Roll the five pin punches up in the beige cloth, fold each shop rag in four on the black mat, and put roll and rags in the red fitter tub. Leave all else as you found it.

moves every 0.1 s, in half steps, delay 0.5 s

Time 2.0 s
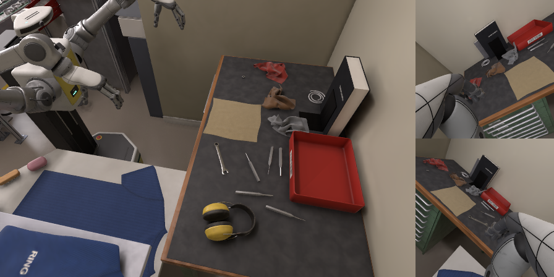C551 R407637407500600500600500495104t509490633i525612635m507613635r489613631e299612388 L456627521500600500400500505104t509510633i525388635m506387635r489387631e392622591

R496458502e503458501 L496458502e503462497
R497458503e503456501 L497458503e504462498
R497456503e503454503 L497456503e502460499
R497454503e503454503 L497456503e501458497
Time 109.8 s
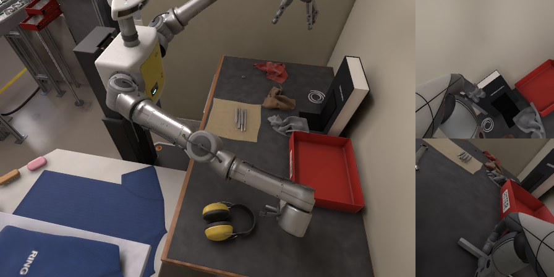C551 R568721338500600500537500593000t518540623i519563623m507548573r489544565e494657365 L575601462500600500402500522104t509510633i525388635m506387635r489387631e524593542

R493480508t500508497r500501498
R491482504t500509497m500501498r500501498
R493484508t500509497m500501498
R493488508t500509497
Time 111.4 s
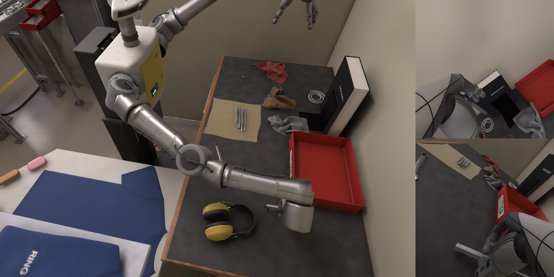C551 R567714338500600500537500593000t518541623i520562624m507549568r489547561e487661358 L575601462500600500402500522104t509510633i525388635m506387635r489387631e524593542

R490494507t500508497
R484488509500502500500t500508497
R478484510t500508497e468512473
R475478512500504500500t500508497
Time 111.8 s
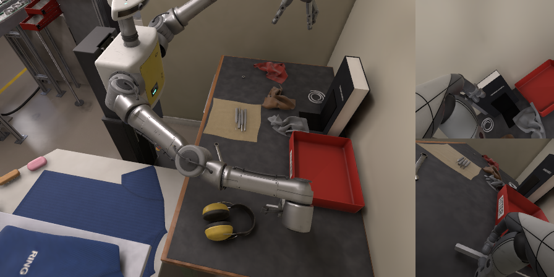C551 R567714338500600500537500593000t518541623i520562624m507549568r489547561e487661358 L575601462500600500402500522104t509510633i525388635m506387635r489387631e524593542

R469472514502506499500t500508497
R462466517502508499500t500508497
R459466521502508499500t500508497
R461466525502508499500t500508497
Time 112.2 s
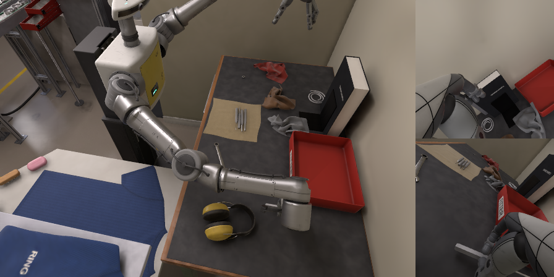C551 R565712338500600499537501593000t518541623i520562624m507549568r489547561e481664353 L575601462500600500402500522104t509510633i525388635m506387635r489387631e524593542

R464470532503510501500t500508497
R467474539503514501500t500508497
R473480543500516500500t500508496
R478486548500518500500t500508496
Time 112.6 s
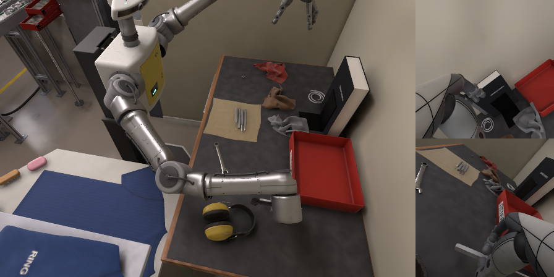C551 R558706341500600499542501591000t518541623i520562624m507549568r489547561e468667343 L575601462500600500402500522104t509510633i525388635m506387635r489387631e524593542

R479490551503520501500t500508497
R482494552503520501500t500508497
R485496553502518499500t500508497e476504491
R483494554502516499500t500508497
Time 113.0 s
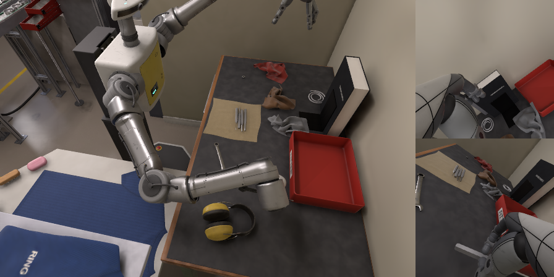C551 R552701349500600499551501586000t518541623i520562624m507549568r489547561e457669338 L575601462500600500402500522104t509510633i525388635m506387635r489387631e524593542

R485494549502516499500t500508497
R489496543502514499500t500508497
R489496534500510500500t500508497
R492496526500508500500t500508497
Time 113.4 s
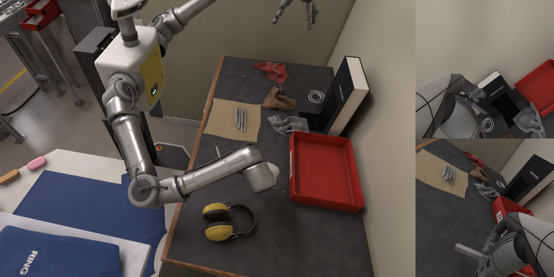C551 R548700361500600499564501577000t518541623i520562624m507549568r489547561e450670335 L575601462500600500402500522104t509510633i525388635m506387635r489387631e524593542

R495496518t500508497
Rt500508497
Rt500508497
Rt501508497
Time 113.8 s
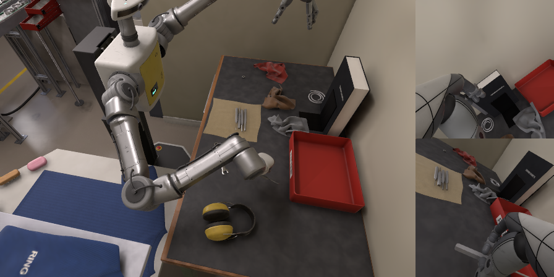C551 R545700369500600500571500571000t518541623i520562624m507549568r489547561e447671334 L575601462500600500402500522104t509510633i525388635m506387635r489387631e524593542

Rt501508497
Rt501508497
Rt501508497
R500498500t501508497
R502498499t501508497
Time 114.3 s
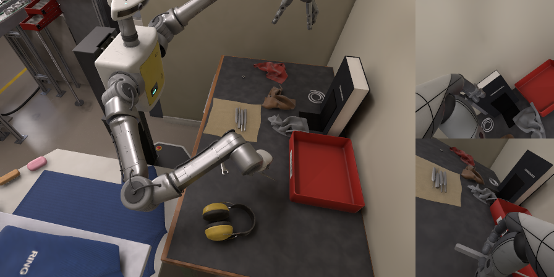C551 R545700371500600500572500569000t518541623i520562624m507549568r489547561e446671333 L575601462500600500402500522104t509510633i525388635m506387635r489387631e524593542

Rt501508497
Rt501508497
Rt501508497
Rt501508497
Re502492499
R499498503e498464492
Re496438486
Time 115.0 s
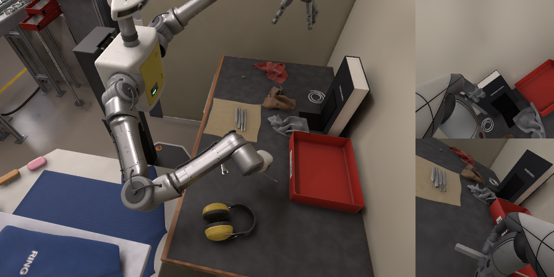C551 R546700370500600500572500569000t518541623i520562624m507549568r489547561e447671334 L575601462500600500402500522104t509510633i525388635m506387635r489387631e524593542

Re494430487
Re496430491
Re498436495
Re503442497
Re505446502
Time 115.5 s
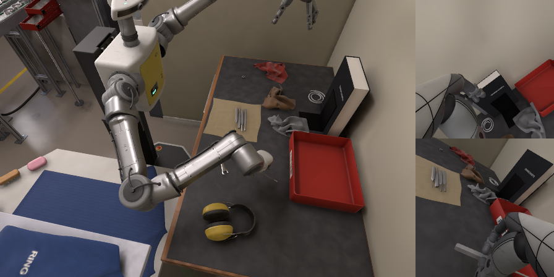C551 R546700370500600500572500569000t518541623i520562624m507549568r489547561e445664332 L575601462500600500402500522104t509510633i525388635m506387635r489387631e524593542

R498496501
hold
hold
hold
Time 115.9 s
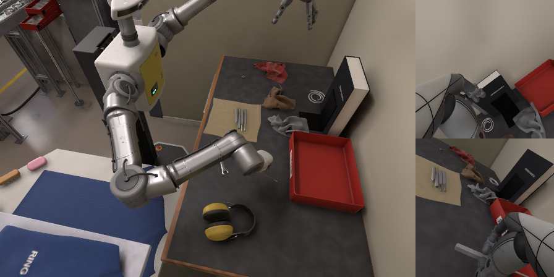C551 R546700370500600500572500569000t518541623i520562624m507549568r489547561e444649330 L575601462500600500402500522104t509510633i525388635m506387635r489387631e524593542

R498496510500504500500
R498496519500506500500e505498502
R496498530502508499500e505496502
R495498537503510501500
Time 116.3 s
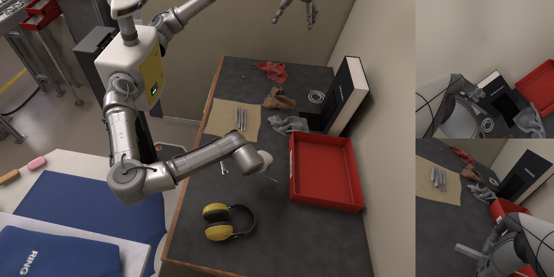C551 R546700370500600500572500569000t518541623i520562624m507549568r489547561e444645330 L575601462500600500402500522104t509510633i525388635m507387635r489387631e524593542

R497498546503512501500
R495500553504514500500
R494500555504516500500
R494500555504516500500
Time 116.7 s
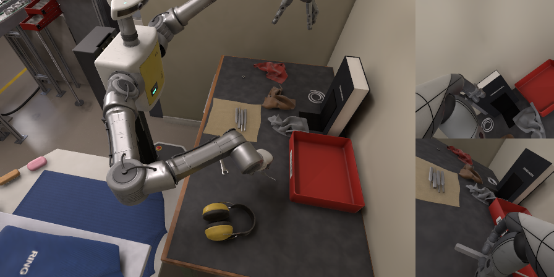C551 R545700373500600501575500566000t518541623i520562624m507549568r489547561e444644330 L575601462500600500402500521104t509510633i525388635m506387635r489387631e524593542

R495500557504516500500
R494500555505516502500
R494500555505516502500
R494500555504516500500
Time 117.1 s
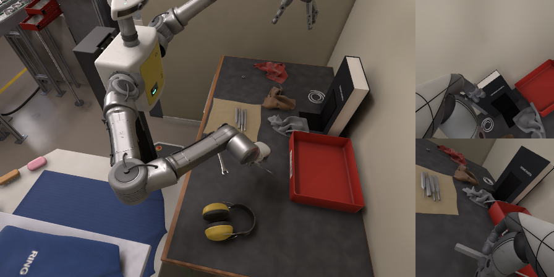C551 R545701384499600504581499558000t518541623i520562624m507549568r489547561e445645331 L575601462500600500402500522104t509510633i525388635m506387635r489387631e524593542

R494500555504516500500
R494500555504516500500
R494500555504516500500
R494500555503516501500e536520516
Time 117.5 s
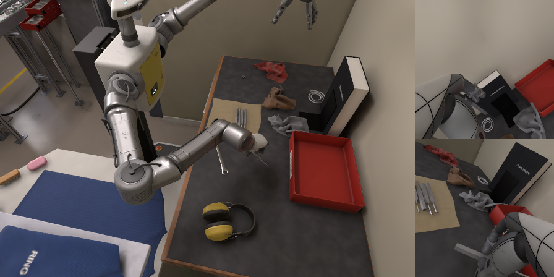C551 R544701395498600508588498547000t518541623i520562624m507549568r489547561e448648332 L575601462500600500402500522104t509510633i525388635m507387635r489387631e524593542

R494500555503516503500e540520519
R495500557505516502500e538528520
R495500557504516500500e539528522
R493502556504516500500
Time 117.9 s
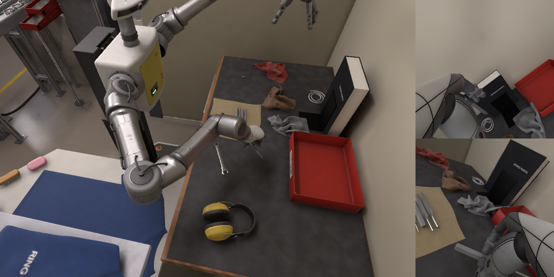C551 R543702407499599511593497536000t518541623i520562624m507549568r489547561e453653333 L575601462500600500402500522104t509510633i525388635m506387635r489387631e524593542

R493502556504516500500
R494500555503516501500
R494500555503516503500
R494500555505516502500
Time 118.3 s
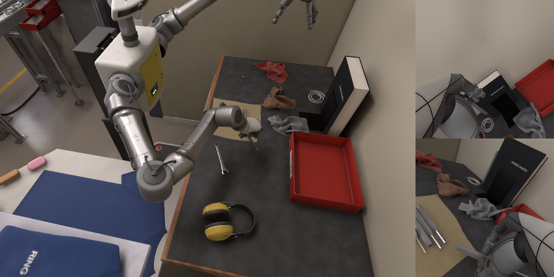C551 R543702419499599514597497524000t518541623i520562624m507549568r489547561e461658337 L575601462500600500402500522104t509510633i525388635m506387635r489387631e524593542

R494500555504516500500
R494500555503516501500
R494502555503516501500
R494502555503516501500
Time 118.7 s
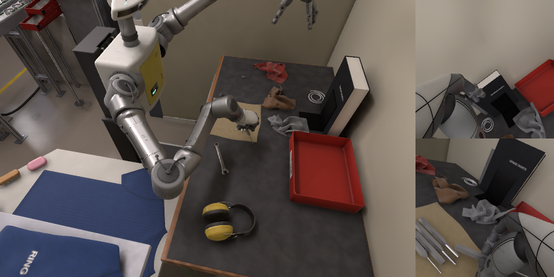C551 R542703431500598518599498511000t518541623i520562624m507549568r489547561e469664343 L575601462500600500402500522104t509510633i525388635m507387635r489387631e524593542

R494502555505516502500e543514546
R494502553505518502500
R494508549503516501500
R496514544503514501500
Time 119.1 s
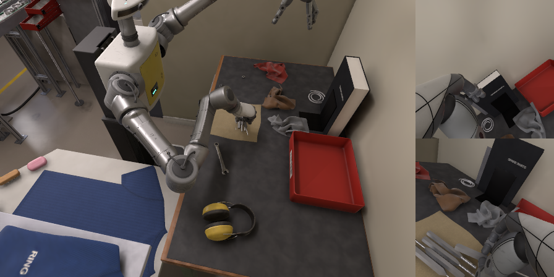C551 R541703442501598521600499499000t518541623i520562624m507549568r489547561e479669352 L575601462500600500402500522104t509510633i525388635m506387635r489387631e524593542

R497526537
R498536529
R498538519
R498534510
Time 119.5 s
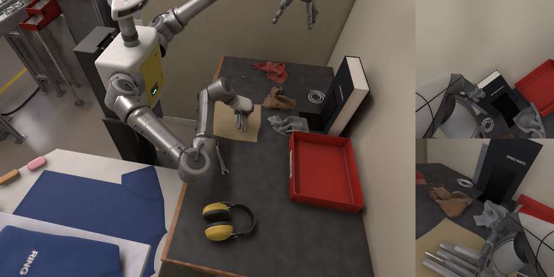C551 R540705455503597524599500485000t518541623i520562624m507549568r489547561e487673362 L575601462500600500402500522104t509510633i525388635m507387635r489387631e524593542

R499526507
R498518505
R498508501
hold
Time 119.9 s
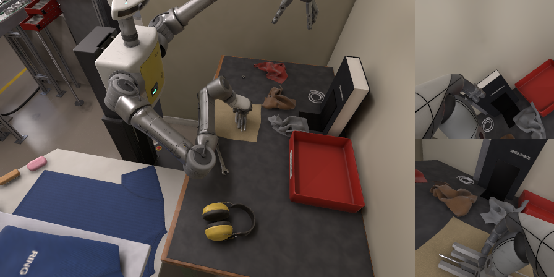C551 R541712460503597524599501483000t518541623i520562624m507549568r489547561e490680368 L575601462500600500402500522104t509510633i525388635m506387635r489387631e524593542

R498498501
hold
Rt501506497i501494497
Rt500502499i500498499
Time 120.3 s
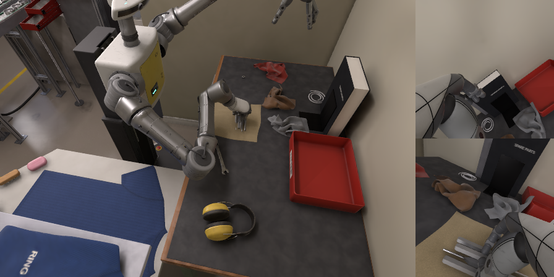C551 R541717461503597524599501483000t518541623i520562624m507549568r489547561e489683369 L575601462500600500402500522104t509510633i525388635m506387635r489387631e524593542

Rt500499500i500501500
hold
Rt500499500i500501500
Rt500498500i500501500m500500501r500500501
Rt499496500i499504500
Rt499493500i499507500m500499504r500498504
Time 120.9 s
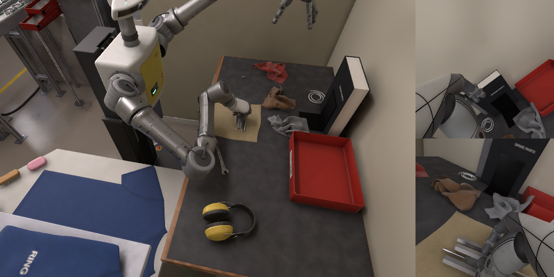C551 R541717461503597524599501483000t518540623i520562624m507549568r489547561e489683369 L575601462500600500402500522104t509510633i525388635m506387635r489387631e524593542

Rt499493500m500500506r500499505
Ri499503500m500500506r500499506
Rm500500506r500499506
Rt500499499m500499505
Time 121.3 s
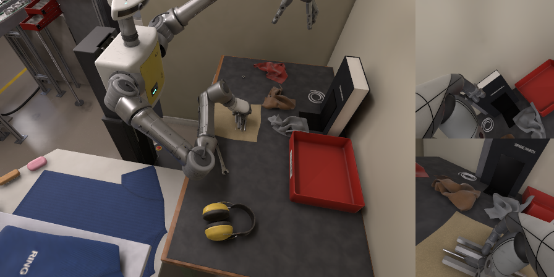C551 R541716461503597524599501483001t518539623i520564624m507549568r489547561e489683369 L575601462500600500402500522104t509510633i525388635m507387635r489387631e524593542

Rt500500499m500499504r500499503
Rm500500502
Rm500500502
hold
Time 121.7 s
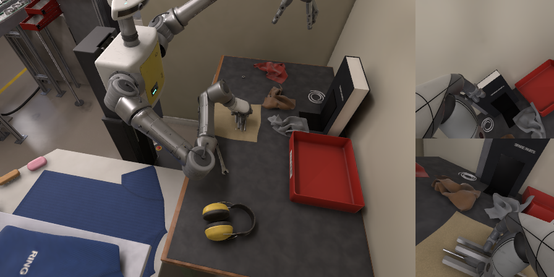C551 R541717461503597524599501483011t517532623i518570624m507548575r489545567e489683369 L575601462500600500402500522104t509510633i525388635m506387635r489387631e524593542

hold
R497488499
R499478498
R501466497e507476497
R501456497e511466495
R501454497
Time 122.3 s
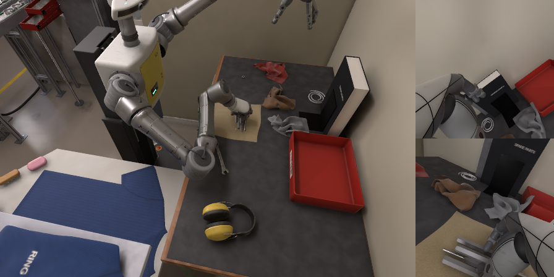C551 R541717461503597524599501483011t517532622i518570624m507547580r489544571e489683369 L575601462500600500402500522104t509510633i525388635m506387635r489387631e524593542

R501454497
R501462497
R499472498
R497484499
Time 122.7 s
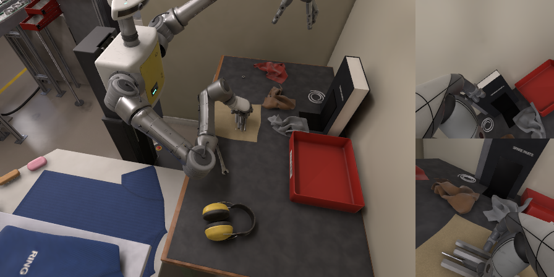C551 R541711461504597524599501483011t517532622i518570624m507547580r489544571e491678368 L575601462500600500402500522104t509510633i525388635m506387635r489387631e524593542

hold
hold
hold
hold
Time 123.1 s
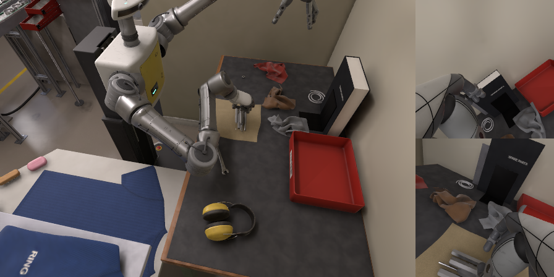C551 R542703460503597524599501483011t517532622i518570624m507547580r489544571e492673368 L575601462500600500402500522104t509510633i525388635m506387635r489387631e524593542

hold
Rt499497503i500505504m500500504r500499502
Rt497486510i500518511m499504522r500498514
Rt494470513i502531512m497528546r498511542
Rt494465508i505532507m499554549r497542557
Rt495472501i506523500m500555532r498567544
Ri505512498m502540510r500559519
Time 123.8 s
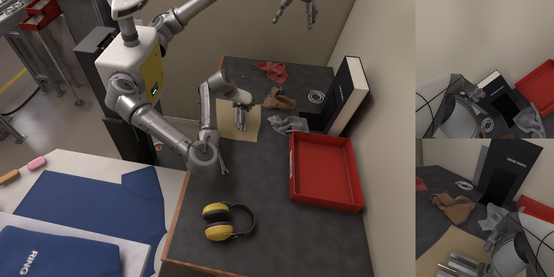C551 R542701460503597524599501483012t516531622i518571625m507547581r489544571e492673368 L575601462500600500402500522104t509510633i525388635m507387635r489387631e524593542

Rt499494498m502519500r502528503
Rr502512499
Rt500503500i501499500m500498500r501499499 L496500502t500498500i500502500m500502500r500502500
R499498498500496500500t501506501i500495501m500492500r500495499 L495506504500504500500t501495501i500505501m500505500r500505500
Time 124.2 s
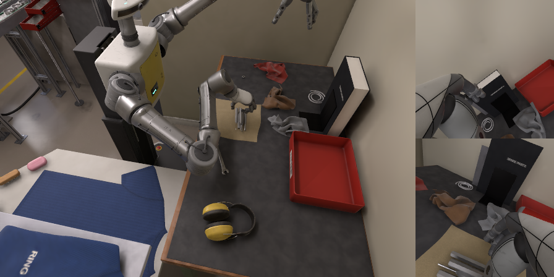C551 R542702460503597524599501483094t509494634i523609636m505600636r487592633e492673368 L575601462500600500402500522104t509510633i525388635m506387635r489387631e524593542

R502498495499492498500t501509501i500492500m500488500r500490499 L495516509500510500500t501492500i500508500m500509500r500508500
R505500491497488499500t502510500i500490500m500488500r500490500 L493526514500516500500t502491500i500509500m500510500r500510500
R504500489497482499500t502511500i500490500m500489500r500490500 L490534518500520500500t502490500i500510500m500511500r500511500
R505498487497476497500t502511500i500490500m500489500r500489500 L491546524500526500500t502490500i500510500m500511500r500511500
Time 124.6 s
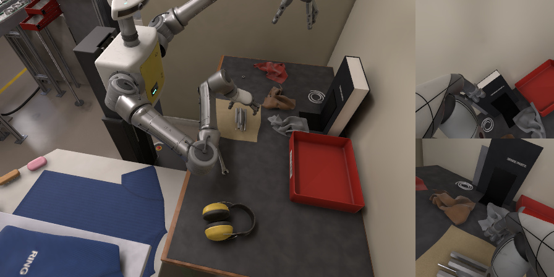C551 R542701460503597524599501483104t509491633i525612635m507611635r489611632e492673368 L575601462500600500402500522104t509510633i525388635m506388635r489387631e524593542

R506498484496474495500t502510500i500489500m500489500r500489500 L489554525498532501500t502489500i500511500m500511500r500511500
R507498481497472497500t502511500i500489500m500489500r500489500 L490556527498534501500t502489500i500511500m500511500r500511500
R507498481497470497500t502511500i500489500m500489500r500489500e480478470 L491558528501532502500t502489500i500511500m500511500r500511500
R509498481497472497500t502510500i500489500m500489500r500489500 L488556527501532502500t502489500i500511500m500511500r500511500
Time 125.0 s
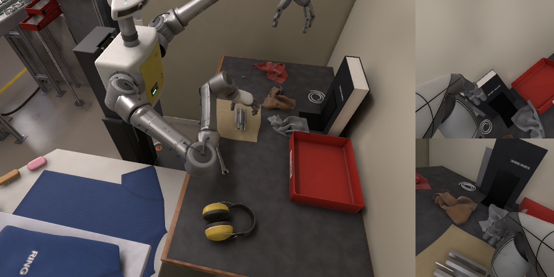C551 R543702458502597523600500492079t511503634i525600635m507596635r489598631e490672364 L574606465500600501405500532083t511499634i525399635m506399635r489398631e525597548

R508498479497472497500t501509500i500489500m500495500r500493500 L487558526498534501500t502490501i500511500m500511500r500511500e503544549
R507498481498472496500t501508500i500495500m500495500r500495500 L489556525498532501500t501491501i500507500m500507500r500510500
R507498481498472496500t500502500i500495500m500497500r500496500 L490558527501532502500t501493500i500505500m500505500r500505500
R507498481497472497500t500502500i500496500 L490558527501532502500t500497500i500504500m500504500r500503500
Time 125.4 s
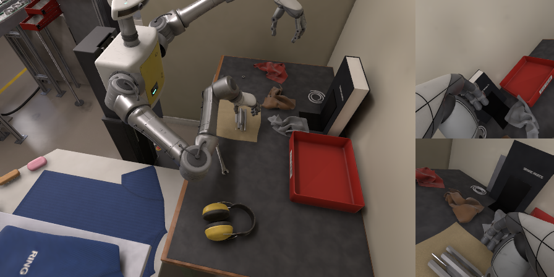C551 R544702454499598520599498514053t513516634i525587636m507583635r489584631e486668358 L573619470500600501416500554057t513486634i525413636m506413635r489412631e528607561

R507498481496472495500t500499500i500498500m500499500 L490556527498532501500i500502500m500501500
R507500481496472495500t500505499i500497499m500499499 L488556527498534501500t500494498i500504499m500502499
R507498481497470497500t500501500i500499500m500499500 L488556527500534500500t500499500i500501500m500501500
R507498481497470497500t500501500i500498500 L489556525501532502500
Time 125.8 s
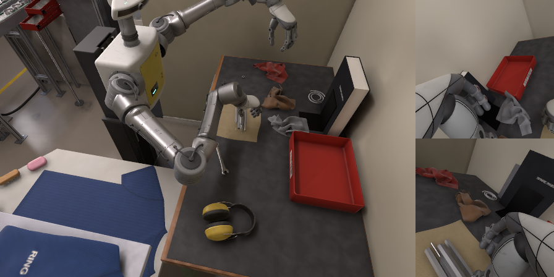C551 R546702450498598517594496535035t514525634i525577636m506575635r489576631e482664353 L571632475500600501432500573035t514475635i525423636m506423635r489424631e528617571

R507498481497472497500t500504500i500497500m500499500 L491556524501532502500
R507498481497472497500t500501500i501500500m500501500 L491554519500532500500
R507498481497472497500i500501500m500501500 L491552515500532500500
R507498481497472497500 L492554512501530502500e501530506
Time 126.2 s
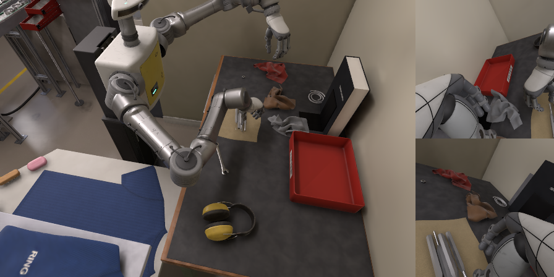C551 R548702445497599513583495555030t515527633i525573635m506573635r489574631e480660350 L569645481501600500452500588027t515470633i525427635m506426635r489425631e526626580

R505498482495472498500 L493560508501528502500
R505498482495472498500 L495570502500526500500
R507498481497472497500 L496580495500522500500
R507498481497470497500 L496584486500520500500
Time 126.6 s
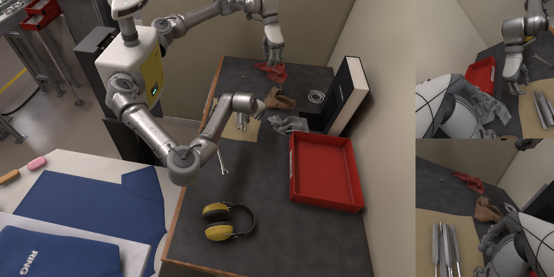C551 R550702441497599510569495572028t515529634i525573635m506574635r489574631e479655349 L567657486501600500475500597030t515473634i525427636m506426635r489425631e525635585

R506500480494470496500 L498584481500520500500
R504498480494472496500 L499582478500522500500
R505498482497472497500e515496513 L497580479500522500500
R506498484497476497500 L496570482500518500500
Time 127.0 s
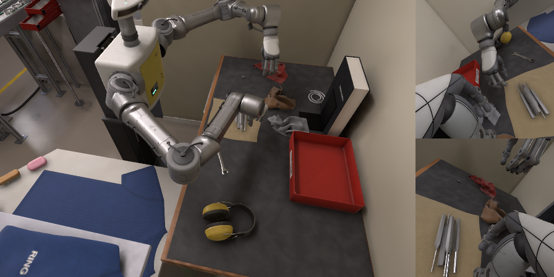C551 R552702437497600506552496585029t515528634i525573635m506574635r489574631e480653349 L567672486500600500495500600030t515473634i525427636m506426635r489425631e526643585

R505498487495480498500 L497558484500514500500
R500498491497484499500 L499542487500512500500
R499498494497490499500 L498530492500508500500
L496514495499504498500
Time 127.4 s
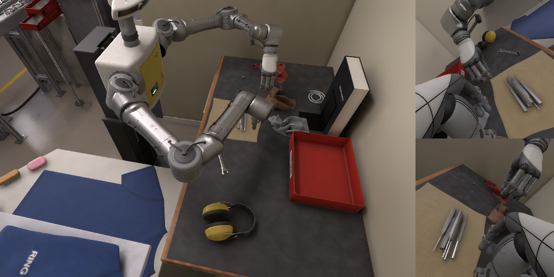C551 R554702433499600502532498595029t515528634i525573635m506574635r489574631e481652351 L567691482500600500511500599030t515473634i525427636m506426635r489425631e528654581

R500498500500498500500
hold
hold
R497498499
